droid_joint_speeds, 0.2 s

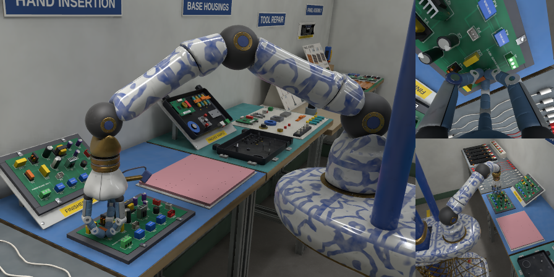R joints -37 60 27 69 -28 58 -60, 423 459 19, 0 0 -100, -61 79 0, 4, tips 0 -11 146, 6 4 145, -10 7 147. Torso joints 509. Base. Camera -248 958 510, 60 -74 -31, -77 -64 5

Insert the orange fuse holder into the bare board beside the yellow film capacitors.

[0.00, -0.02, -0.01, 0.02, 0.01, -0.01, 0.05, 1.00, 0.000, 0.000, 0.000, 0.000, 0.000, 0.000, 0.000, 0.000, 0.000, 0.000, 0.000, 0.000, 0.00]
